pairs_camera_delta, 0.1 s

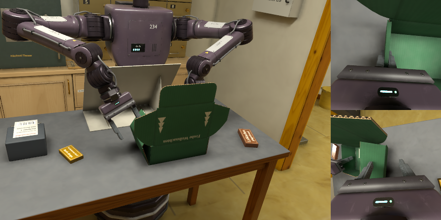R -120 67 902, 45 86 26, -80 51 -31, 76. L 131 106 1053, 7 99 10, -92 10 -38, 8. Base. Camera 593, 8 -89 -44

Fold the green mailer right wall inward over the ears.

R: position x=+30 y=+9 z=+20 rotation rx=+0.1 ry=-0.3 rz=+0.4 | L: position x=-1 y=+5 z=+2 rotation rx=+0.2 ry=-0.1 rz=+0.5 grip=-8 | base forward=+0 left=+0 turn_left=+0.0
